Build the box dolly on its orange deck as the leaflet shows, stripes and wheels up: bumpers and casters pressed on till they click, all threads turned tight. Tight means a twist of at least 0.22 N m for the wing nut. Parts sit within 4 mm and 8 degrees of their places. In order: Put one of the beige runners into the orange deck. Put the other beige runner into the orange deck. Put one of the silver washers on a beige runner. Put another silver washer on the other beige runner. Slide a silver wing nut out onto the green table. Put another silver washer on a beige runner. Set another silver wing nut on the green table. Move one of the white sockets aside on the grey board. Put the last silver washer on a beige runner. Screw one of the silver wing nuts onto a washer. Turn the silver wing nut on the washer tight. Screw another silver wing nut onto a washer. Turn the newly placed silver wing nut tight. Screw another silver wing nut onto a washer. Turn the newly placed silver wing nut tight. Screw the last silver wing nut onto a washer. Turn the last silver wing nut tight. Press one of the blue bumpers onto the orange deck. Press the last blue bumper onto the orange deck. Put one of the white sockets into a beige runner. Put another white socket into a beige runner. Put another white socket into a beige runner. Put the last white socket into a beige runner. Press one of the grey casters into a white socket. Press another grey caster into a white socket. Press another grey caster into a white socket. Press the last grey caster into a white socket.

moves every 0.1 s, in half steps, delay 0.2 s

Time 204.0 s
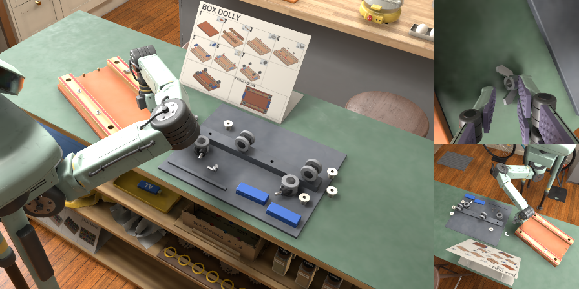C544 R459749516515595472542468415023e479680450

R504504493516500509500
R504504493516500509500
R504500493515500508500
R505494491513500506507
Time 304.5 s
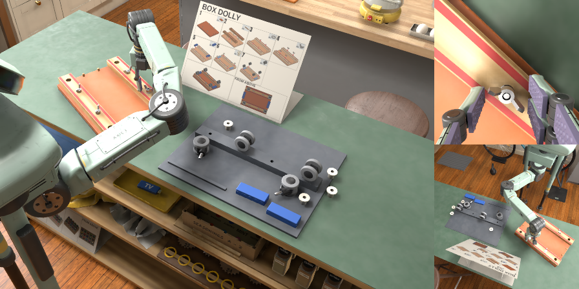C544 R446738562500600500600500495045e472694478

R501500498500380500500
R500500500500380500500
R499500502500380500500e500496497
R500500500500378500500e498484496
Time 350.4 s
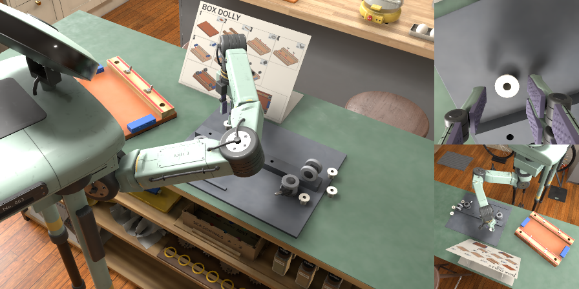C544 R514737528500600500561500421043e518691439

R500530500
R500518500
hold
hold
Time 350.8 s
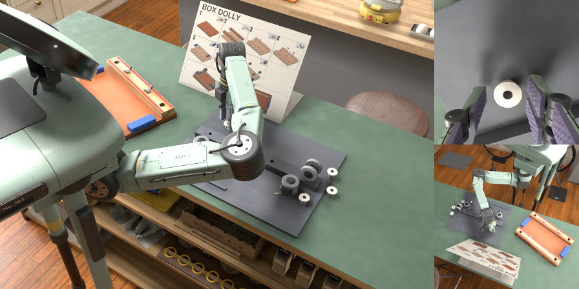C544 R513743528500600500561500421043e519694439

R500500500500500500472
hold
hold
hold
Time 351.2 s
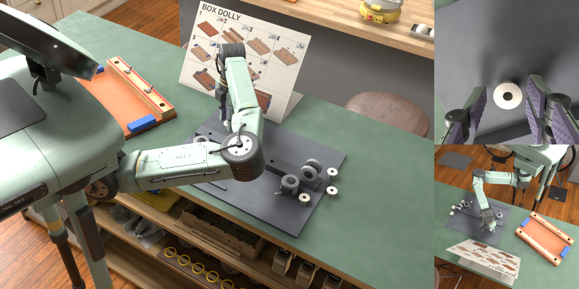C544 R514744528500600500561500421040e519694439

hold
hold
hold
hold
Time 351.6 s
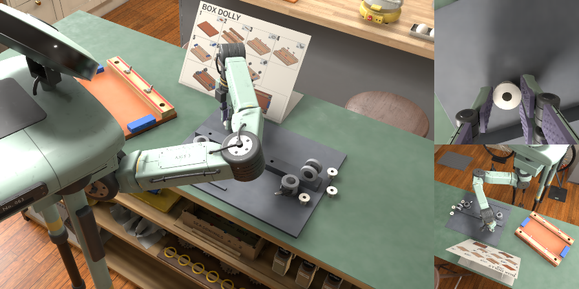C544 R514744528500600500561500421028e519694439

hold
hold
R498486499
R493468502
R472446510
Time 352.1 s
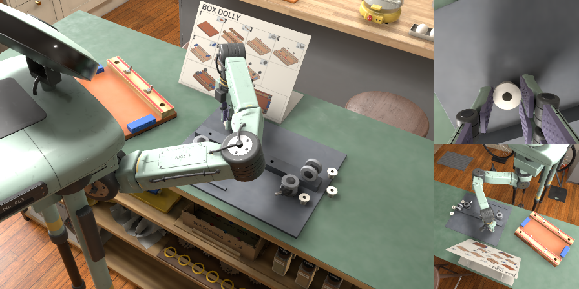C544 R514744528500600500561500421027e519694439

R445436521
R414444531
R393464537
R384482542
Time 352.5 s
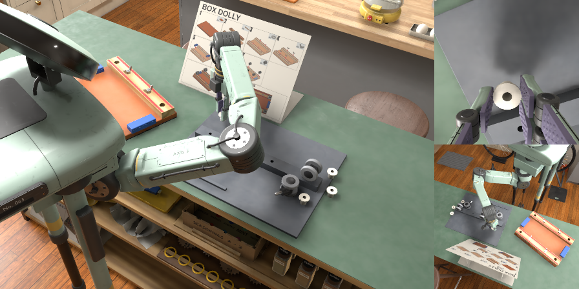C544 R507733531500600500561500421027e518688442

R380492543
R377496543
R378498542e476490585
R378498542e478514598
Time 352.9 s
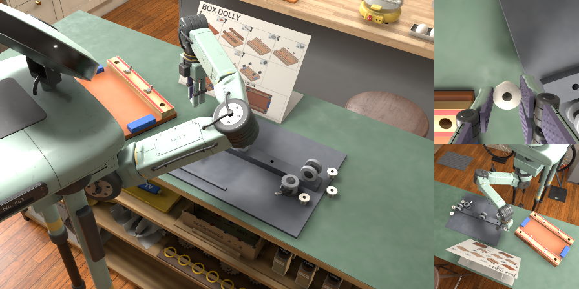C544 R483728540500600500561500421027e514681456

R377500543e470512601
R380500543e455492596
R381498542e446488591
R378496542e441510600
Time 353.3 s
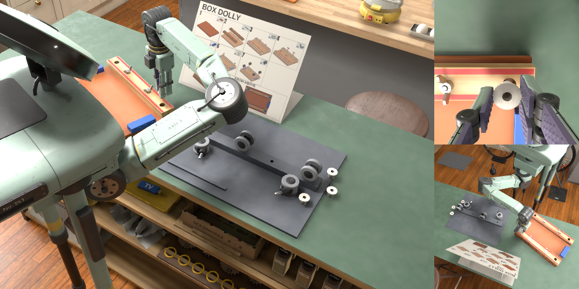C544 R456728549500600500561500421027e508681477

R382498543e437516596
R382500543
R380498543
R377498543
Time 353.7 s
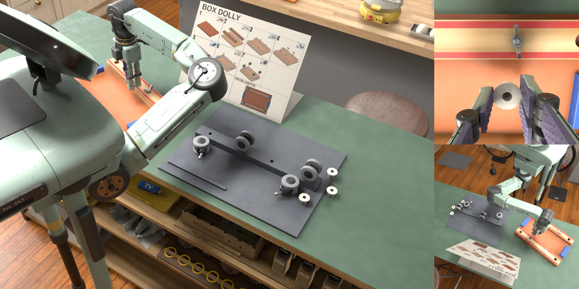C544 R433727557500600500561500421027e495681498

R380498543
R380498543
R381498542
R388498540
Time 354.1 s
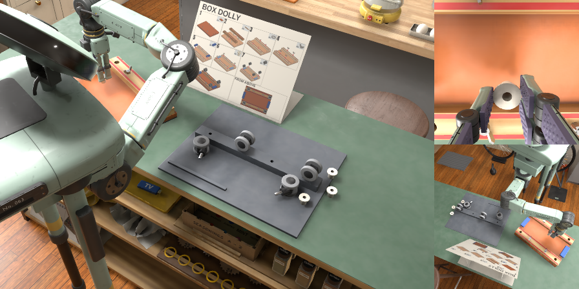C544 R404727568500600499561499421027e475679514

R400500538
R431500527
R459500517
R481500510
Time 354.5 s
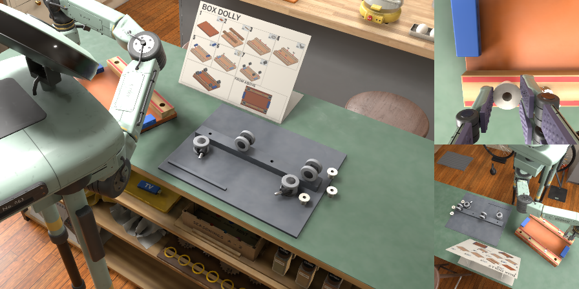C544 R380727577500600499561499421027e452679525

R496500505
hold
hold
hold
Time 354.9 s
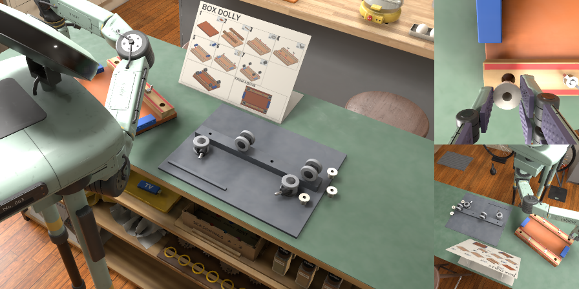C544 R374727579500600500561500421027e446680526

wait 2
R500512497
R500524497
R500532497
R500528500
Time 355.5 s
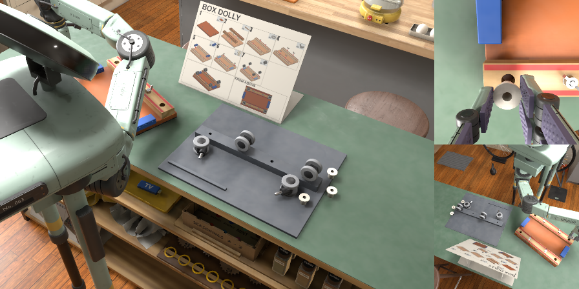C544 R374727579500600500561500421027e446680526

R500518500
R500508500
R500508500e502510504
R500508500
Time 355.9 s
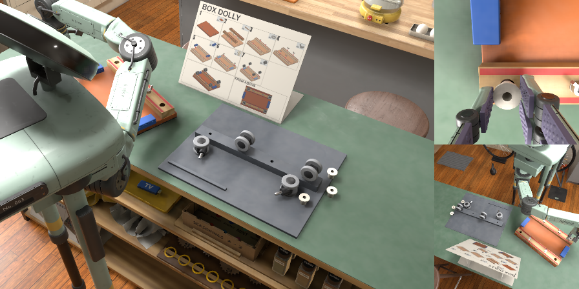C544 R374733579500600500561500421027e447683527

R500506500
hold
hold
R500508500
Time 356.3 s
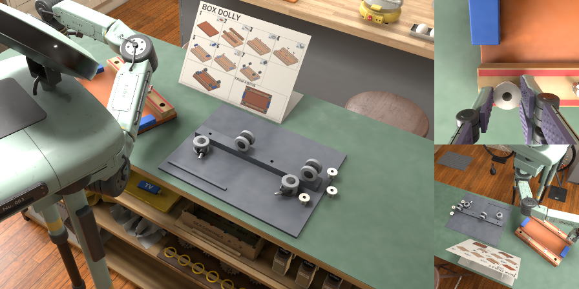C544 R374734579500600500561500421027e448684527

R500518500
R502522501
R500518500500500500510
R500510500
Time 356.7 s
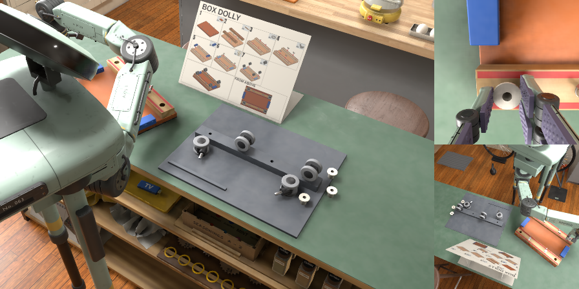C544 R374737579500600500561500421027e448685528

hold
hold
hold
hold
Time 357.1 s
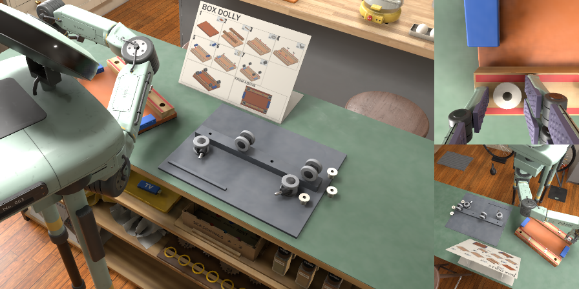C544 R374739579500600500561500421037e448686528

R501486498
R507468495500500500505
R524450484500502500500
R546440469500506500500
R575450451500510500500
R597468438498512499500e602498462
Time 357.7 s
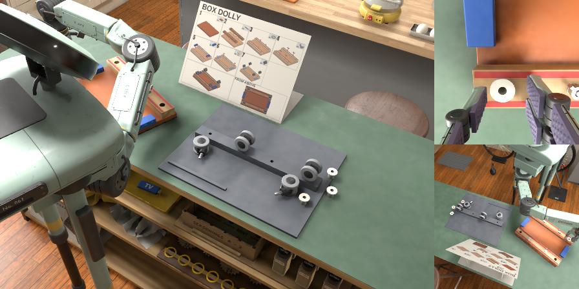C544 R376733577500600500560500420042e450683526

R608486432497512500500e615516457
R609498431497512500500e613510445
R606504431498512499500e605502432
R609506428498514499500e601506424
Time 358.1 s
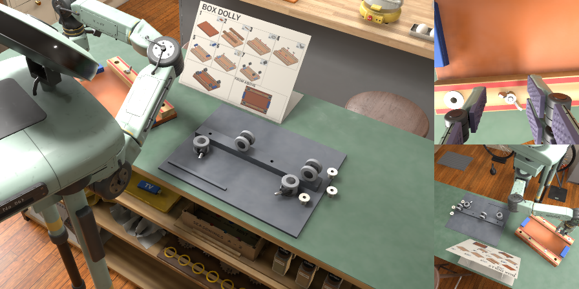C544 R395725565500600501554501416042e471680518

R607506429497514500500e595510419
R609506431497512500500e589512411
R609506431497512500500e582516404
R610506429498512499500e574508389
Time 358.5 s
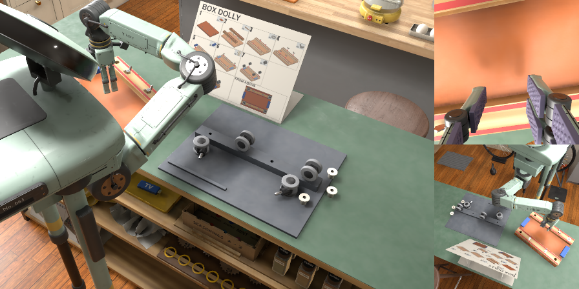C544 R418726549500600501545501411042e493681501

R607506429498512499500e565508381
R610506429498514499500e557522380
R610506429497514500500
R609506431497512500500e536522372
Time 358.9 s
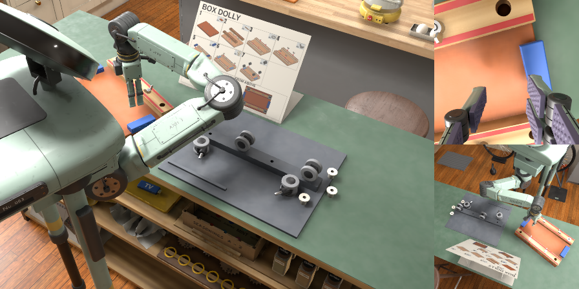C544 R438727536500600501538501408042e510684477

R609504431498512499500e521508361
R610504429498514499500e505498355
R609506428498514499500e492500360
R610506429498512499500e480498365
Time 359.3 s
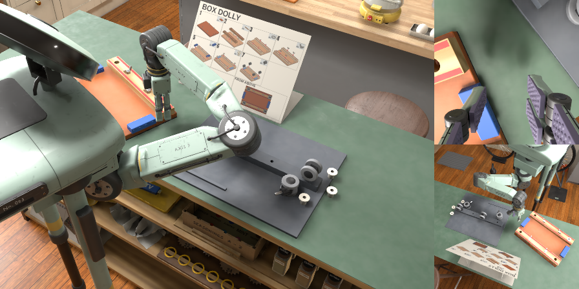C544 R464728519500600501528501404042e518689448

R609504431498512499500e471496376
R610504429498514499500e461492386
R610506429498512499500e464504402
R606506431498512499500e458494415
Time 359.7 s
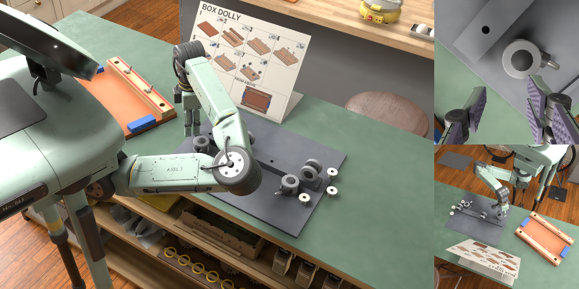C544 R487729503500600501519501402042e514689419

R609506431498514499500e458494426
R608504432498512499500
R608504432498512499500e473506455
R608506432498512499500e468488461
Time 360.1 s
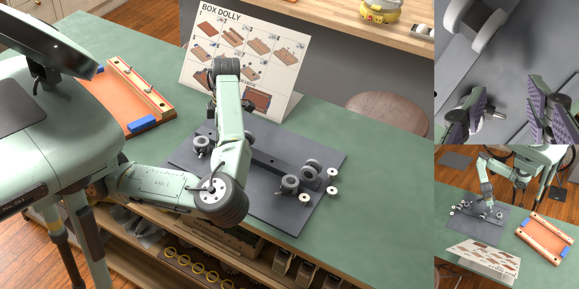C544 R511730488500600500509500400042e505689399

R609506431500514497500e474488472
R609504431500514497500e487506481
R609506431500512497500
R606510434498512499500
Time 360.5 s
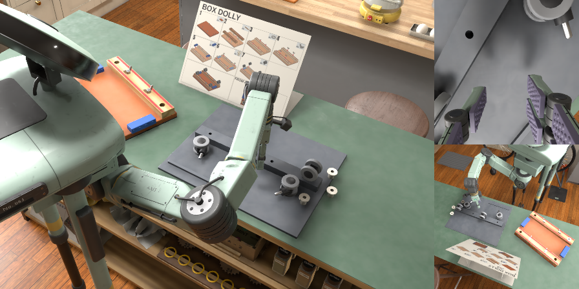C544 R534731472499600500500500400042e499689391

R599512438498512499500
R590514443500510497500
R563516462500506497500
R538516478500504497500
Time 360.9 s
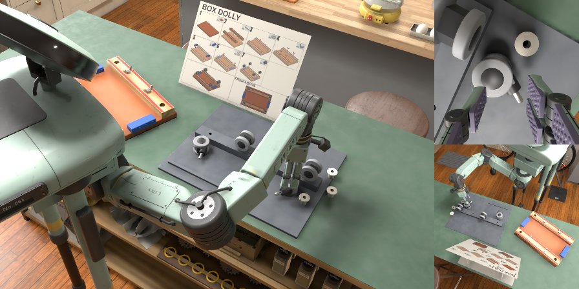C544 R556733457499600500490500400042e500692390

R518510492
R506504500
hold
hold
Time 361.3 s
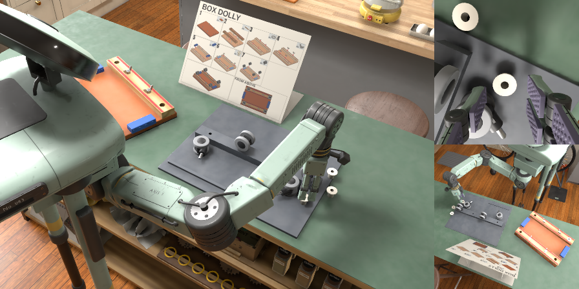C544 R565736451500600500487500401042e501694391

hold
R500516503500512500500
R499530504499522502500
R500536503499520502500
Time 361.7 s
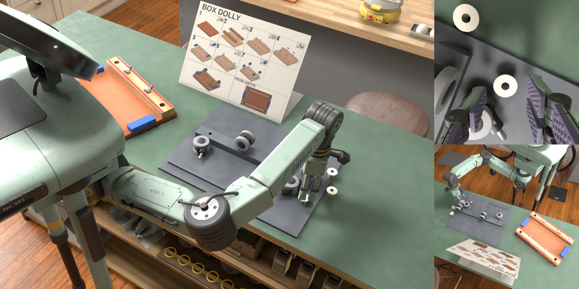C544 R565736451500600500487500401042e501694391

R500532503500512500500
R499522502
R500508500
hold
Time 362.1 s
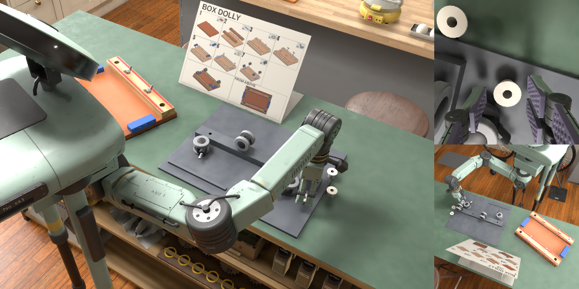C544 R565743452500600500474500403042e501696391

R500498500500500500472
hold
hold
hold
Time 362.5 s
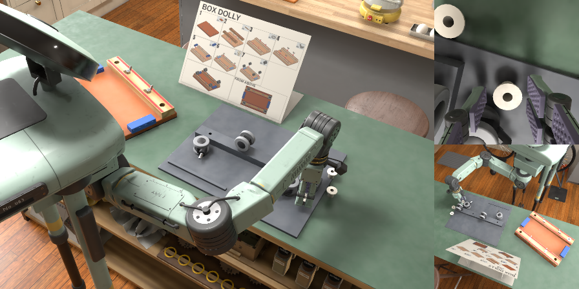C544 R565744452500600500474500403041e501697390

hold
hold
hold
hold
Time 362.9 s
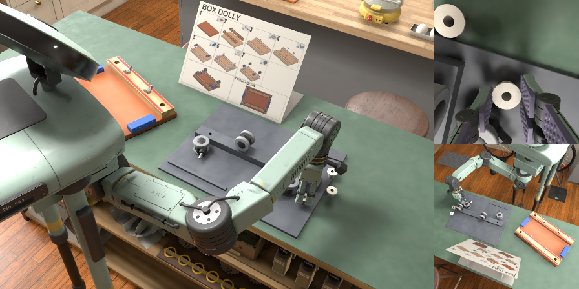C544 R565744452500600500474500403028e501696390

hold
hold
R500486500
R499466502
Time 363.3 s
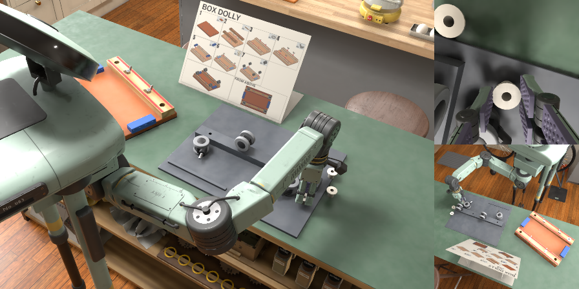C544 R565744452500600500474500403028e501696390

R493436508
R485412514
R465404533
R448412553
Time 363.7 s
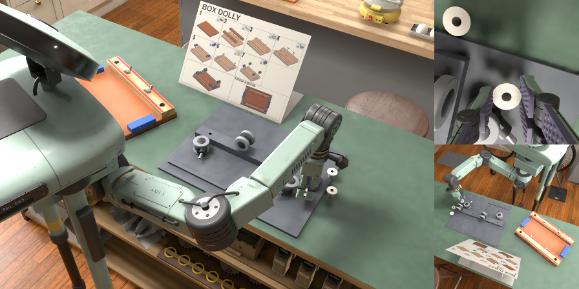C544 R565736453500600500474500403027e501693392

R430436571
R417464582
R412486588
R410498591502500501500e512488526
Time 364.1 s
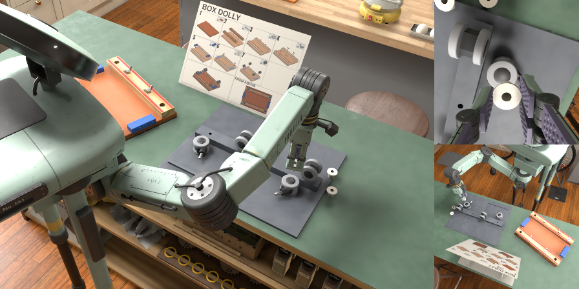C544 R554718463501600500474500403027e500682396

R412506588
R412506588
R410506591
R411506589e526496558
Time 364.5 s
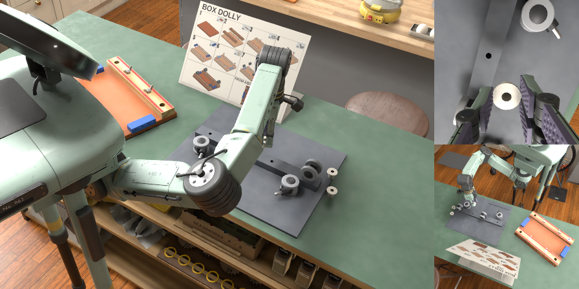C544 R535717482501600499474500403027e501678402

R410506591e536510569
R410506591e532506579
R411506589e533510587
R410506591e524504593
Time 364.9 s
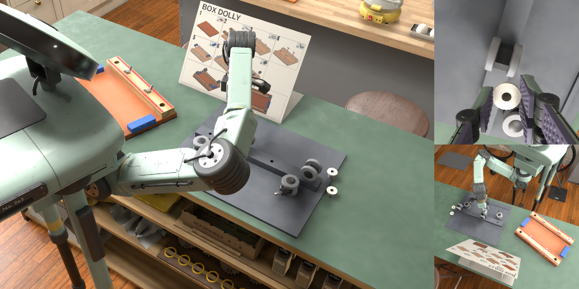C544 R516718502501600499474500403027e507676415

R412506591e516500600
R410504591e514508608
R412504588e503502606
R412506588e496506611
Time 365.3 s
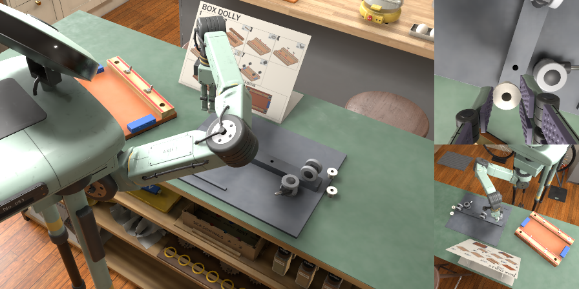C544 R496719522501600499474500403027e512676436

R411504589e491514617
R411506589e478504613
R410506591502500501500e464492607
R412504588e454490604
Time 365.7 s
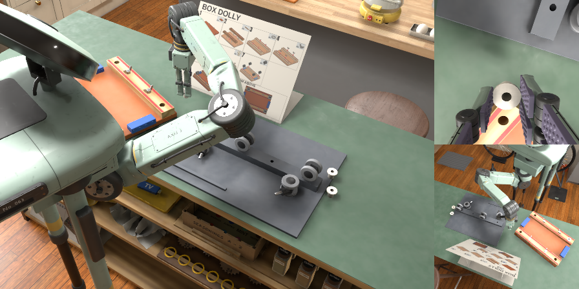C544 R477720541501600499474499403027e512678461

R410504591e446494604
R414506589e441498597
R414506589e432502595
R414504589e425506591
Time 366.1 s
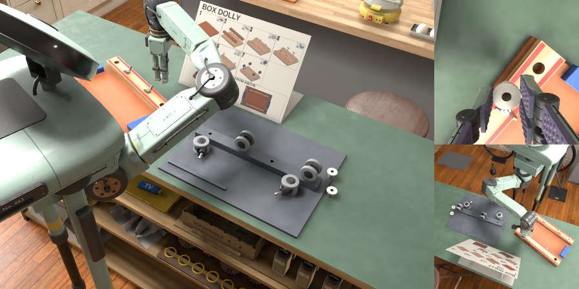C544 R457721561500600499474499403027e502676485

R412504591
R411506592
R414506589
R414508589
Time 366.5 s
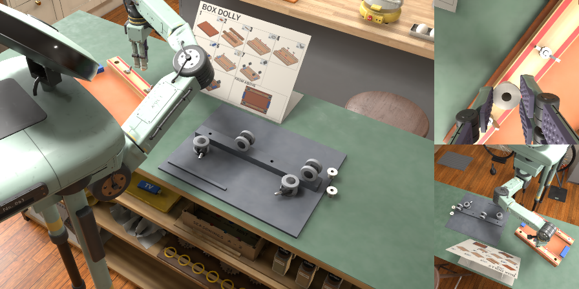C544 R438722581500600499474499403027e485677506

R420512582
R428514576
R451516553
R475516531
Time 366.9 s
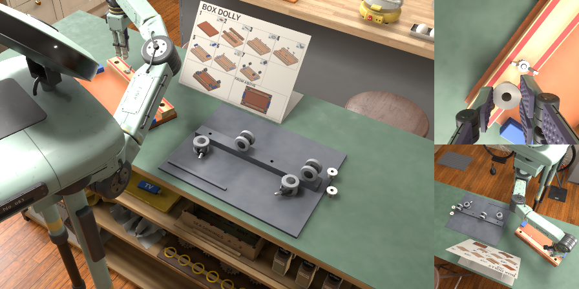C544 R420724600500600499474499404027e461681522

R492510515
hold
hold
hold
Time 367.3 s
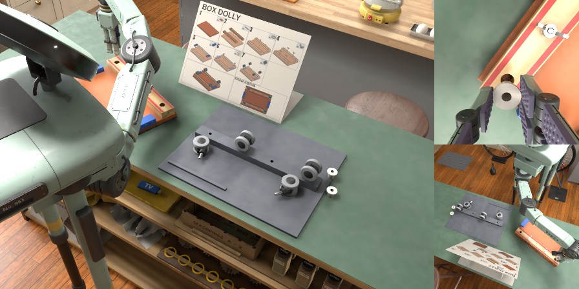C544 R412726608500600500474500404027e449685527

hold
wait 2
R500512500
R498524499
R498532499
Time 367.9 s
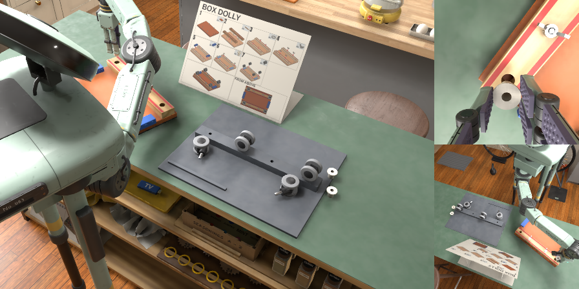C544 R412727608500600500474500403027e449685527

R498528499
R500518500
R500510500
R500508500
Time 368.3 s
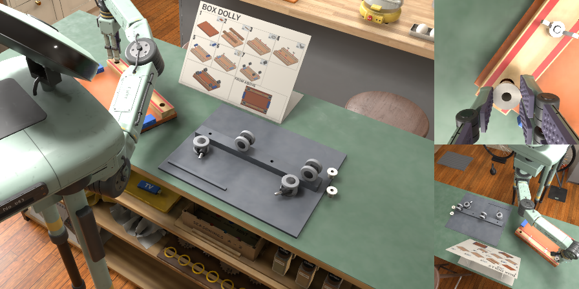C544 R412733607500600500474500403027e451687528

R500508500
hold
R500502500
hold
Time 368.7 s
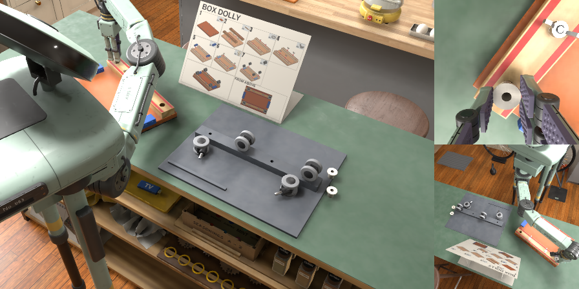C544 R412734607500600500474500403027e452688528

hold
R500508500
R500516500
R500520500
R500518500500500500510
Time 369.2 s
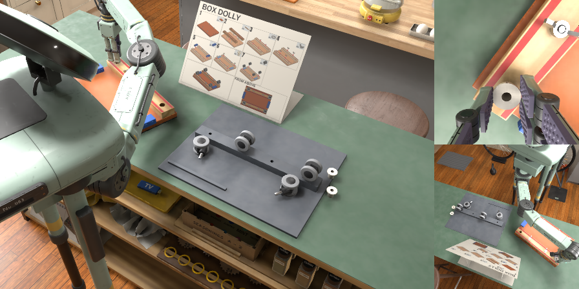C544 R412736607500600500474500403027e452688528

R500512500
hold
hold
hold
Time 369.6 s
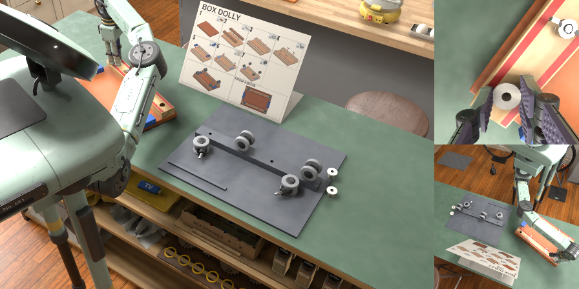C544 R412739607500600500474500403027e453690528

hold
hold
hold
hold
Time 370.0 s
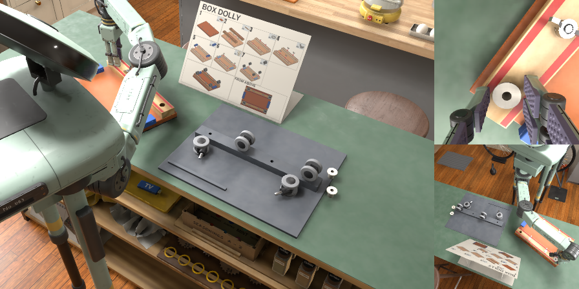C544 R412739607500600500474500403038e453690528

hold
R500486500500500500505
R504470498
R518454486
R537450474
R564464455500498500500
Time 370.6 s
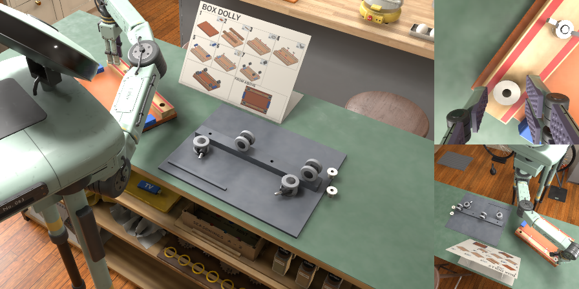C544 R412736607500600500474500403042e453688528

R584484441
R596494433
R603494425497498500500
R603494425497496500500
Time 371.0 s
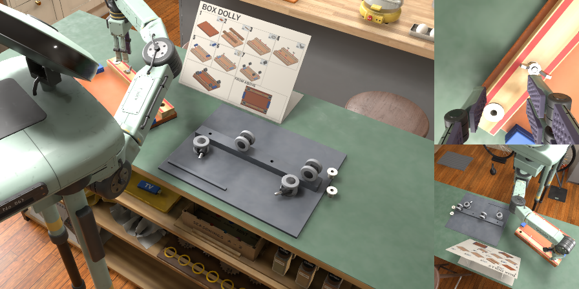C544 R424728598500600501475501403042e468682520

R602496427e590496422
R602496427499498502500e584500419
R603496425e574500416
R602496427497498500500e564500412
